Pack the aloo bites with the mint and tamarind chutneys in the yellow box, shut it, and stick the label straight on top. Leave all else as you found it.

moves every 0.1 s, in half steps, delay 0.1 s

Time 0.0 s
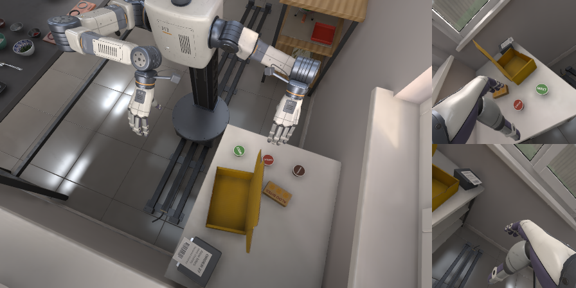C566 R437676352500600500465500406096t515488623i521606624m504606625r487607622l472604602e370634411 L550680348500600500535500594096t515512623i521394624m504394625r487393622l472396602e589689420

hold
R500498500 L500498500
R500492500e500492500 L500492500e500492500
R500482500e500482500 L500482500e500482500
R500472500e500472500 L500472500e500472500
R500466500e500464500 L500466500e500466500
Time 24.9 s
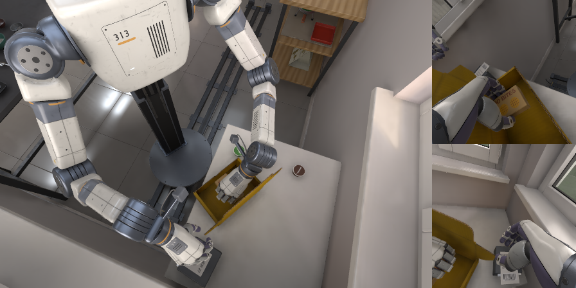C566 R486667255526594522564500423026t515526624i521567625m504568625r487568622l472570609e391661294 L507706298500600500577500564052t515487625i521421625m504420625r487421622l472424609e538660391

L499526502
L499544502
L500558503
L502562501
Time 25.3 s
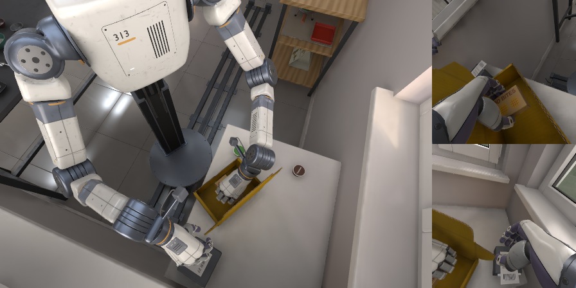C566 R486667255526594522564500423026t515526624i521567625m504568625r487568622l472570609e391661294 L507711298500600500577500564052t515487625i521421625m504420625r487421622l472424609e536661391

L500558500
L498546499
L499532502t500493499i500504500m500502500r501501500
L500516500t500498500i500501500m500501500r501500500
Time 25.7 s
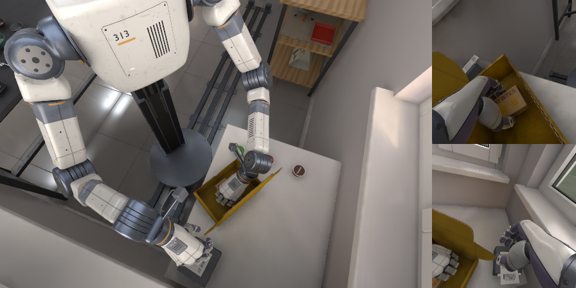C566 R486667255526594522564500423026t515526624i521567625m504568625r487568622l472570609e391661294 L507724298499600500577500564052t515487625i521421625m504420625r487421622l472424609e533663391

L500506500t500501500i500499500m500499500r500499500l500499500
Lt500503500i500497500m500497500r499497500l500496500
L500500500t500505500i500495500m500494500r499494500l500494500
Lt500508500i500492500m500492500r500492500l501489500
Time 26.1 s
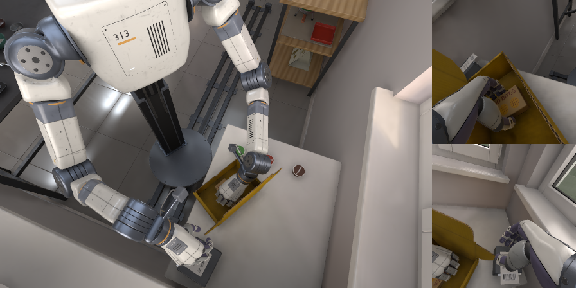C566 R486667255526594522564500423026t515526624i521567625m504568625r487568622l472570609e391661294 L507725298500600500577500564056t515489625i521419626m504418625r487419622l472422609e532663391

Lt500505500m500494500
hold
L500492500
L500480500l500498500
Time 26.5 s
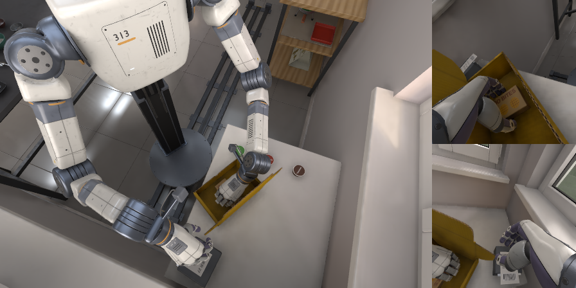C566 R486667255526594522564500423026t515526624i521567625m504568625r487568622l472570609e391661294 L507725298500600500577500564069t515495625i521412626m504412625r487412622l473412609e532663391

L502458501t500503500i500497500m500497500r500497500l499495499
L502434501
L505426506498496499500r500497500
L510432520497488500500
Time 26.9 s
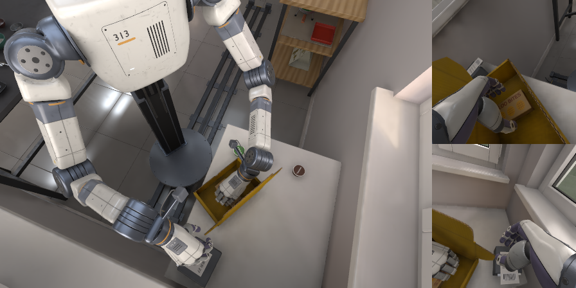C566 R486667255527594522564500423026t515526624i521567625m504568625r487568622l472570609e391661294 L507714298500600499577500564074t515497625i521409626m504409625r487409622l472408608e535662392

L525446544499480502500l500499500
L543456567498476503500
L557468580498474503500
L565480583498474503500
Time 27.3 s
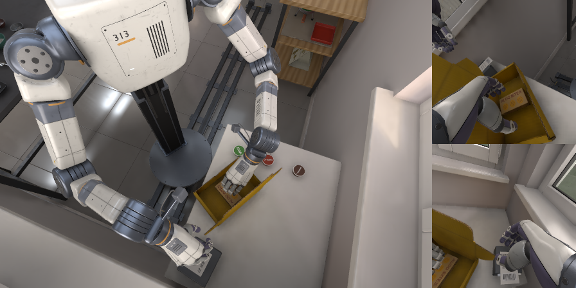C566 R486667255527594522564500423026t515526624i521567625m504568625r487568622l472570609e391661294 L514703308499600497567503575075t515498625i521409626m504409625r487408622l472407608e541660404

L573490579499476502500
L578496573500476503500
L585502566502476504500
L591506558502474504500
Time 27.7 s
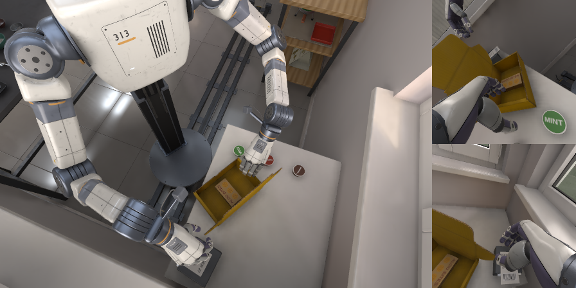C566 R486667255527594522564500423026t515526624i521567625m504568625r487568622l472570609e391661294 L529701325498600496552504585075t515498625i521409626m504409625r487408622l472408608e546654425

L598510546502474504500
L604514535502474504500
L606520519502472504500
L605524503502472504500
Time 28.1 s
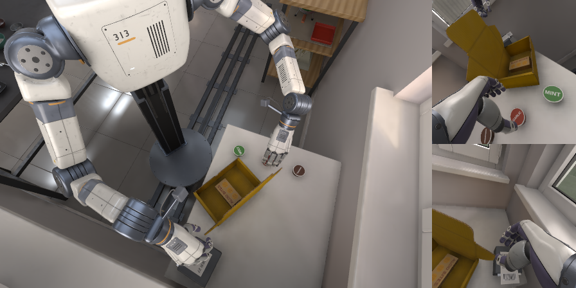C566 R486667255527594522564500423026t515526624i521567625m504568625r487568622l472570609e391661294 L547703333495600497537505593075t515498625i521409626m504409625r487408622l472408608e549646436

L604524485502472507500
L602528471505474506500
L592530457505474506500
L581532448505476506500
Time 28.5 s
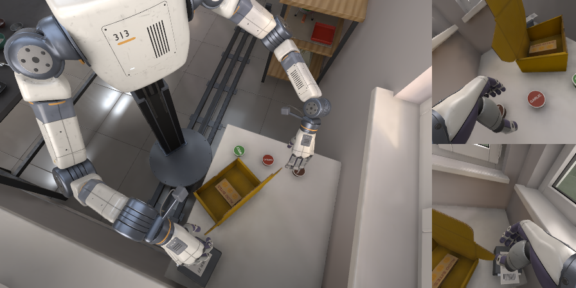C566 R486667255526594522564500423026t515526624i521567625m504568625r487568622l472570609e391661294 L572709329491600498515503599075t515498625i521409626m504409625r487408622l472408608e550648429

L560532453505480506500
R500500500 L537526467505486504500
L516518485503492502500
hold
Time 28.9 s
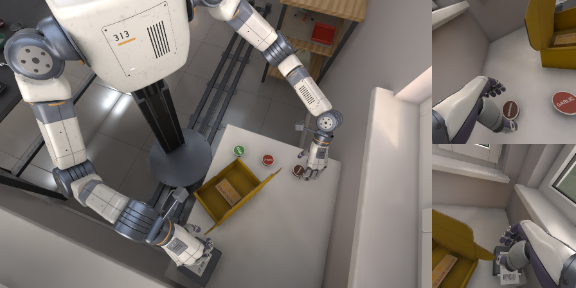C566 R486668254526594522564500423026t515526624i521567625m504568625r487568622l472570609e391661294 L583715321486599500502500600075t515498625i521409626m504409625r487408622l472408608e550651413

L501500498
hold
hold
L500512500
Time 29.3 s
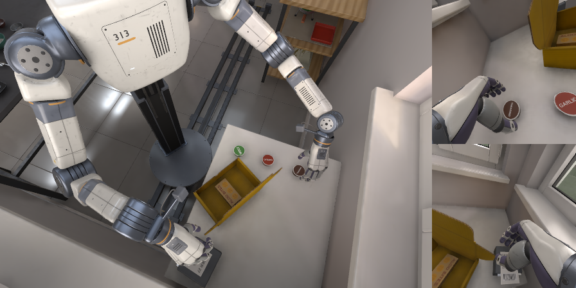C566 R486667255526594522564500423026t515526624i521567625m504568625r487568622l472570609e391661294 L583715321486599500501500600075t515498625i521409626m504409625r487408622l472408608e550651412

L500526500t500496500i500505500m500506500r500506500l500505501
L500540500t500490500i500511500m500512500r500512500l500512501
L502546501t500490500i500511500m500512500r500512500l500512501
L500542500t500491500i500511500m500512500r500512500l500508499
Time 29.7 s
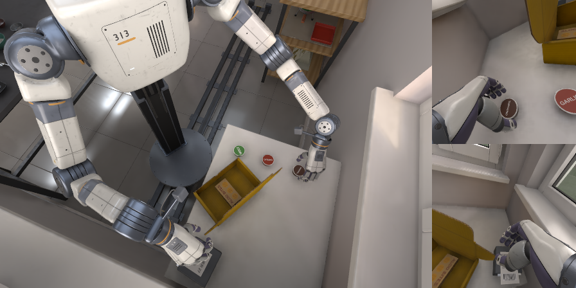C566 R486667255526594522564500423026t515526624i521567625m504568625r487568622l472570609e391661294 L583721321486599500501500600061t515492625i521416626m504417625r487416622l473417610e549652410

L500530500t500491500i500512500m500512500r500512500l500508499
L500516500t500491500i500512500m500511500r500511500l500510500
Lt500503500i500506500m500500499r500505500l500505500
Lt500498499i500501499m500501499r500504500l500504500
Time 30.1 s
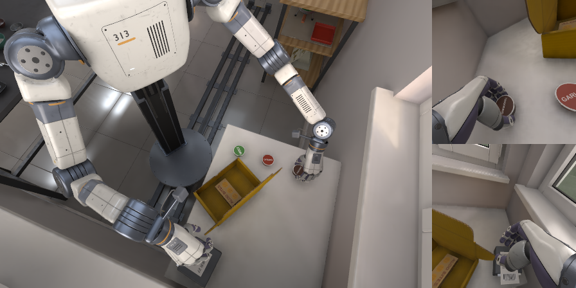C566 R486667255526594522564500423026t515526624i521567625m504568625r487568622l472570609e391661294 L583727321486599500501500600043t515486625i521428626m504428626r487430622l473428609e547654407

Lt500492499i500502499m500501499r500502500
Lt501489499m500503500
Lt501490499i499505500m500504500r500502500l500502500
L500498500t500491499i499506499m500505499r500502500l500503500
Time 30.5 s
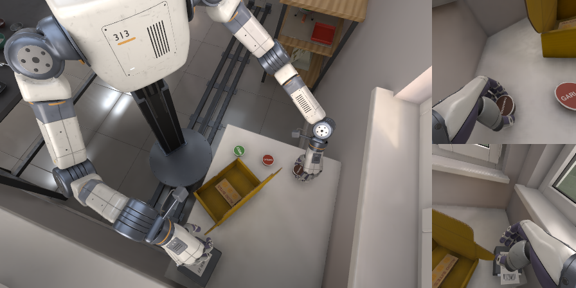C566 R486667255526594522564500423026t515526624i521567625m504568625r487568622l472570609e391661294 L583727321486599500501500600042t515484624i522427626m504427625r487433622l473430609e547654407

L500486500500498500500i499507499m500506499r500502500
L499472502
L486460509497494498500i500506499
L468452519492490497500
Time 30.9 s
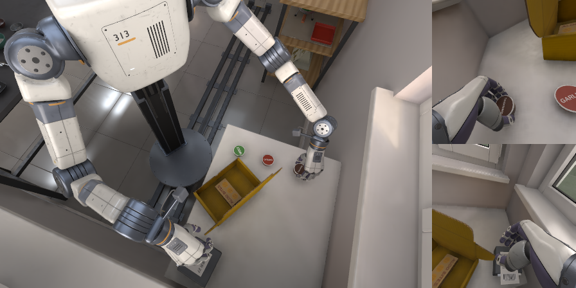C566 R486668255526594522564500423026t515526624i521567625m504568625r487568622l472570609e391661294 L583723321486599500500500600041t515484624i521429626m503428626r487435622l473433609e548654409

L443448530490488497500
L420446533491488498500
L404452528493488500500
L398458519496490499500
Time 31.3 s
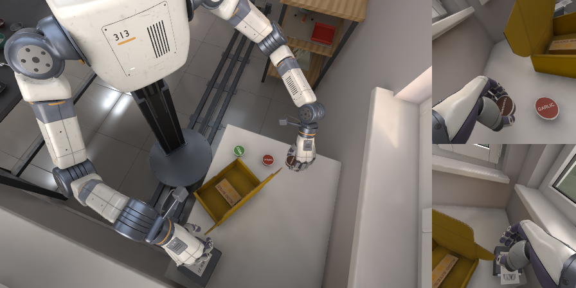C566 R486667255527594522564500423026t515526624i521567625m504568625r487568622l472570609e391661294 L570712327489599493491507599041t515484624i521429626m503428626r487435622l473433609e547652427

L396464509496492499500
L393468500497492500500
L393472490497492500500
L394476481499492502500
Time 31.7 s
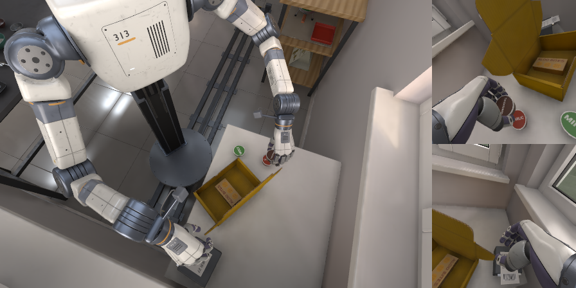C566 R486667255527594522564500423026t515526624i521567625m504568625r487568622l472570609e391661294 L548705329490599489485509598041t515484624i521429626m503428626r487435622l473433609e541653439

L398480469499492502500
L401484459500494503500
L401490449502494501500
L406492442502494501500
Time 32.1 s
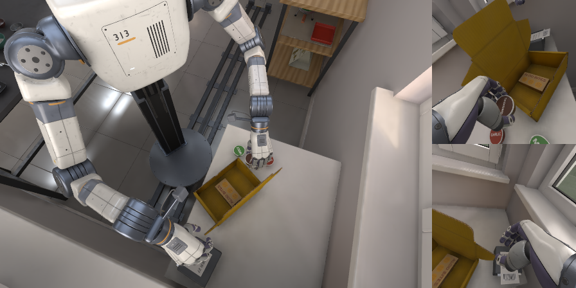C566 R486667255526594522564500423026t515526624i521567625m504568625r487568622l472570609e391661294 L527701322490599488479510597041t515484624i521429626m503428626r487435622l473433609e530663435

L410496433502496501500
L414498428502496501500
L421504421504496501500
L427508418506494502500
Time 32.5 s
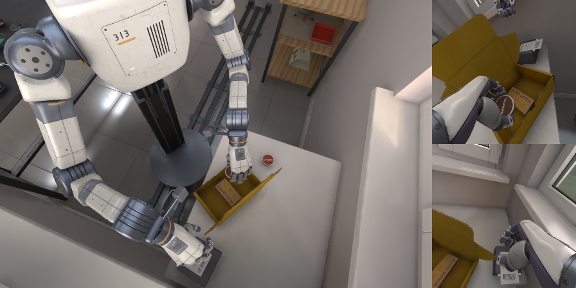C566 R486667255526594522564500423026t515526624i521567625m504568625r487568622l472570609e391661294 L508701308489599489476508597041t515484624i521429626m503428626r487435622l473433609e517673420

L434512418505496504500e473506405
L445518424506496505500e511490411
L465520444508496503500e530484430
L482518467506498502500e527484453
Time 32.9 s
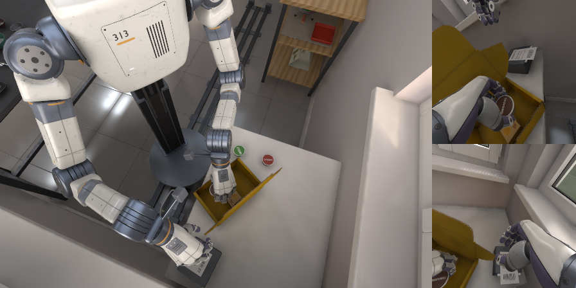C566 R486667255526594522564500423026t515526624i521567625m504568625r487568622l472570609e391661294 L494704292487599494472502596041t515484624i521429626m503428626r487435622l473433609e511675400

L494512485503500502500e517490478
hold
hold
hold
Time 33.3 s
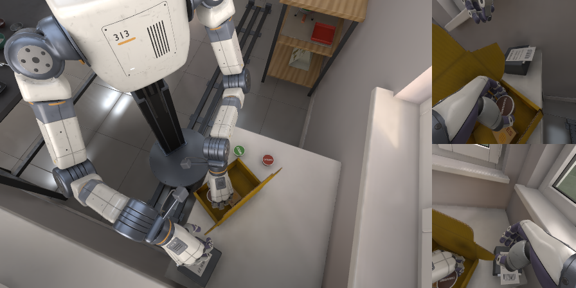C566 R486667255526594522564500423026t515526624i521567625m504568625r487568622l472570609e391661294 L493706289487599496472500596041t515484624i521429626m503428626r487435622l473433609e515672394

hold
L500512500
L500526500
L500546500t499491499i500505499m501505498
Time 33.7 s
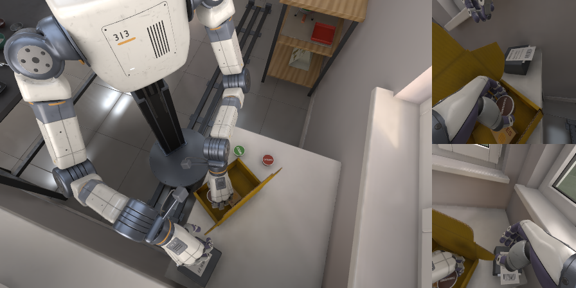C566 R486667255526594522564500423026t515526624i521567625m504568625r487568622l472570609e391661294 L493707289486599496472500596041t515484624i521429626m503428626r487435622l473433609e515672394

L500558500
L500564500
L500562500
L498548499
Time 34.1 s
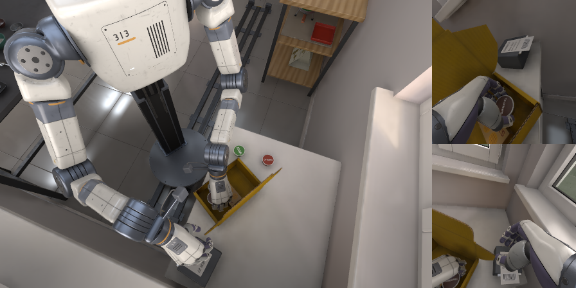C566 R486667255526594522564500423026t515526624i521567625m504568625r487568622l472570609e391661294 L493719289486599496472500596041t515485624i521429626m504428625r487435622l473433609e513673395

L499532502t500493500i500503500m500504499
L500518500t500498500i500501500m500501500
L500508500t500501500i500499500m500499500r500499500l500499500
Lt500503500i500497500m500497500r500496500l500496500
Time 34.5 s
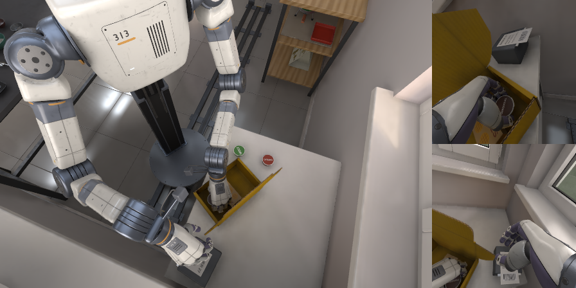C566 R486667255526594522564500423026t515526624i521567625m504568625r487568622l472570609e391661294 L493726289486599496472500596043t515485625i522428626m504428626r487435622l473433609e511674396

Lt500505500i500495500m500495500r500494500l500494500
Lt500510499i500486499m500487499r500486500l499480500
Lt500507500i500488500m500489500l500482500
Lt501502500i500493500m500493500r500488500
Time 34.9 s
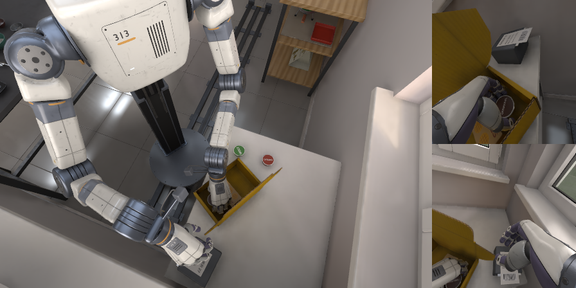C566 R486667255526594522564500423026t515526624i521567625m504568625r487568622l472570609e391661294 L493726289486599496472500596060t514493624i522419626m504418625r487425622l472419610e511674396

Lt501498500r500492500
L500492500
L500478500
L502452501500498500500t500505500i499494500m500494500r500493500l500496499
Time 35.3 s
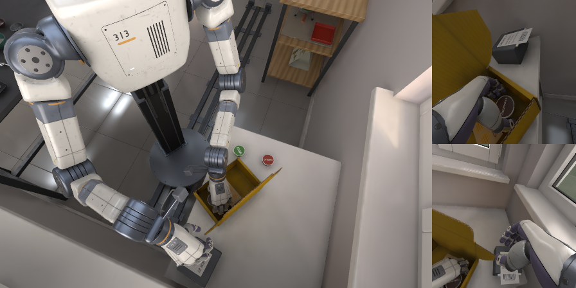C566 R486667255526594522564500423026t515526624i521567625m504568625r487568622l472570609e391661294 L493725289486599496472500596063t515493624i522415626m504415626r487415622l473412609e511674396

L502422501e516494495
L504406511499492494500l500496499e513496500
L507408528498480489500e503500510
L516424552499472484500e502504527
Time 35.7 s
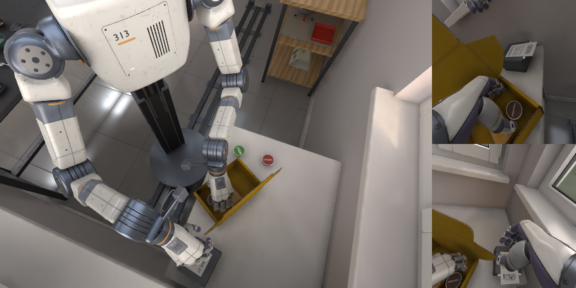C566 R486667255527594522564500423026t515526624i521567625m504568625r487568622l472570609e391661294 L493711290488599495469501595073t515497624i521409626m504409626r487409622l473408608e513673396

L529444579500468483500e504506548
L537466597502466484500e500506567
L542484604504466488500e499504579
L547500605506466489500e499500582
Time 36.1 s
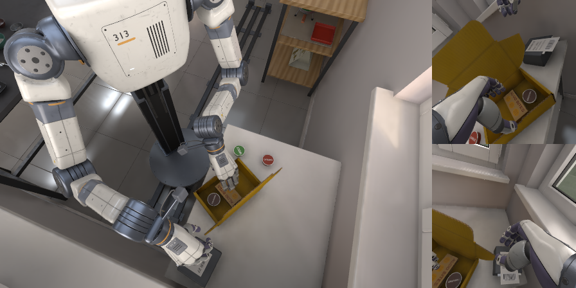C566 R486667255527594522564500423026t515526624i521567625m504568625r487568622l472570609e391661294 L500698307502600493447507584074t515497624i521409626m504409625r487408622l473408608e514674405

L548514603507468490500e501496583
L549526601509466492500e499492582
L551536598510466493500
L550548587512466494500
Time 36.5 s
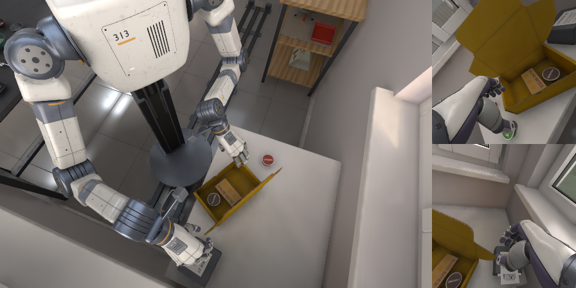C566 R486667255527594522564500423026t515526624i521567625m504568625r487568622l472570609e391661294 L511701329509600499429507570074t515497624i521409626m504409625r487408622l473408608e514674422

L547562570514466498500
L536564549513472502500
L521552526510482503500
L508532509506490502500
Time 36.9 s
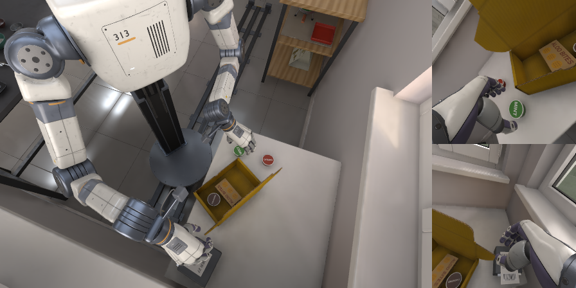C566 R486667255527594522564500423026t515526624i521567625m504568625r487568622l472570609e391661294 L520713342508599510415502553074t515497624i521409626m504409625r487408622l473408608e512672433

L502514501
hold
hold
hold
L500512500
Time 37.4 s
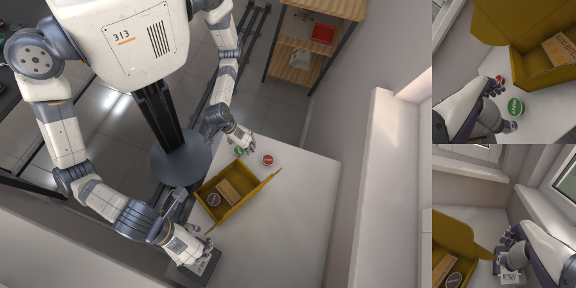C566 R486667255526594522564500423026t515526624i521567625m504568625r487568622l472570609e391661294 L520716343507599512414500550074t515497624i521409626m504409625r487408622l473408608e510672432

L500524500t500493500i500504500m500506500r500505500l500505501e506498499
L500538500t500487500i500510500m500512500r500512500l500512501
L502544501i500510500m500512500l499512501
L500542500t500489500i500510500m500512500r500512500
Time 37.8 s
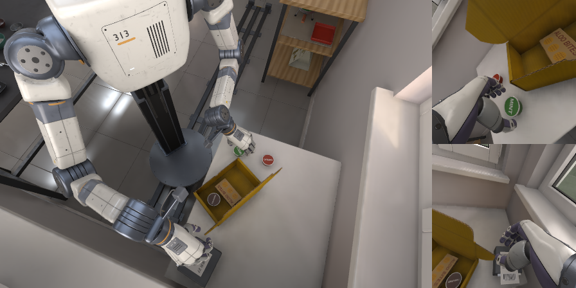C566 R486667255526594522564500423026t515526624i521567625m504568625r487568622l472570609e391661294 L520720343507599512414500550063t515492624i521413626m504414626r487413622l473414610e511672432

L500532500t500490500i500511500m500512500r500512500l499508499
L498516499t500499500i500512500m500505500r500512500l500510499
L497506500i500501499m500501499r500503500l500504500
Lt500496499i500500499
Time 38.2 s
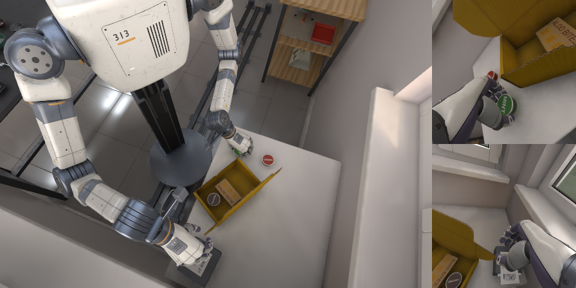C566 R486667255526594522564500423026t515526624i521567625m504568625r487568622l472570609e391661294 L520727343507599512414501551044t515484625i521425626m504425626r487429622l472427609e510673432

L500500500502500501500t500491499m500499499
Li500502500m500501500
Lt500492499i500505499m500505499r500503500l500502500
L500492500i500507499
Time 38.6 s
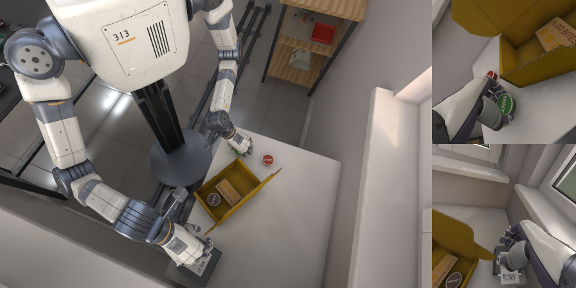C566 R486667255526594522564500423026t515526624i521567625m504568625r487568622l472570609e391661294 L520727343507599512414500551043t515482624i521423625m504423625r487428622l472427610e510673432

L500478500m500506499
L497452500498506496500t501493499
L493424500498516489500t501492499m501504500
L488408493498526486500e529490504
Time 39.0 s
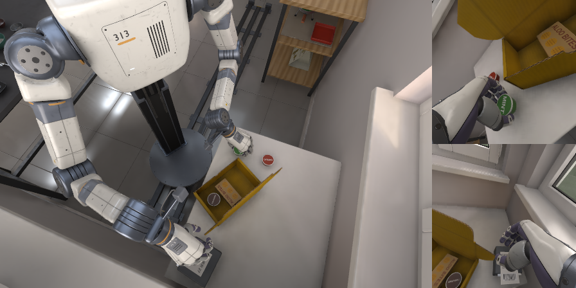C566 R486667255526594522564500423026t515526624i521567625m504568625r487568622l472570609e391661294 L520724343507599512414500551042t515482624i521425625m504425625r487431622l472429610e510672433

L486406479498532486500e537490490
L487420453500536490500
L491444426501538496500
L497470403502538501500
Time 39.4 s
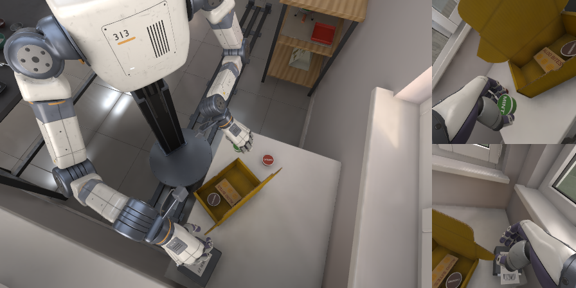C566 R486667255527594522564500423026t515526624i521567625m504568625r487568622l472570609e391661294 L518705340519598508426509567042t515482624i521425625m504425626r487431622l472429610e516671430

L503494392504538505500
L508510396504536508500
L510526413504534511500e534488438
L510530440504528511500
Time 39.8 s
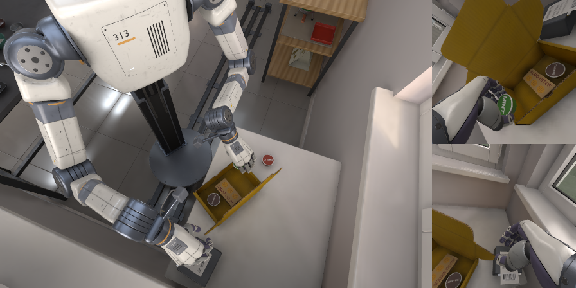C566 R486668255526594522564500423026t515526624i521567625m504568625r487568622l472570609e391661294 L518701317519598505449506586042t515482624i521425625m504425626r487431622l472429610e522671414

L506526469503518510500
L503516490502510507500
L501506498500504503500
hold
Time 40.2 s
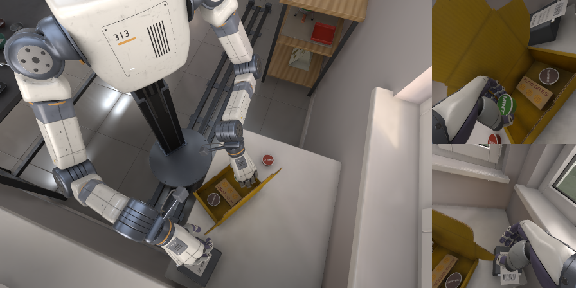C566 R486667255526594522564500423026t515526624i521567625m504568625r487568622l472570609e391661294 L519706308513599506463500593042t515482624i521425625m504425626r487431622l472429610e526669408

hold
hold
L500514500
L500528500
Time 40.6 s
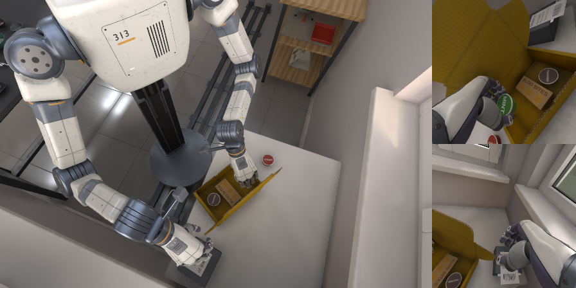C566 R486667255526594522564500423026t515526624i521567625m504568625r487568622l472570609e391661294 L519706308513599505463500593042t515482624i521425625m504425626r487431622l472429610e526669408

L499546502
L500558500
L500564500
L500562500
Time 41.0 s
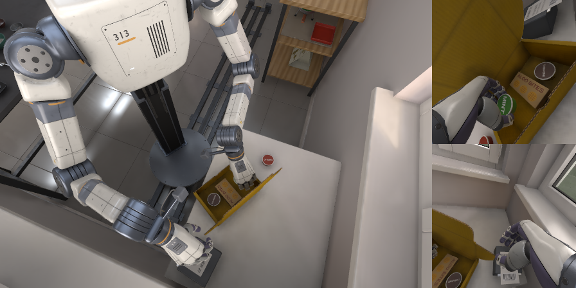C566 R486667255526594522564500423026t515526624i521567625m504568625r487568622l472570609e391661294 L519716308513599505463500593042t515482624i521425625m504425626r487431622l472429610e524670410

L499548502
L502532501t501494499i500503500m500503499
L500516500t500498500i500501500m500501500
L500508500t500501500i500499500m500499500r500499500l500499500
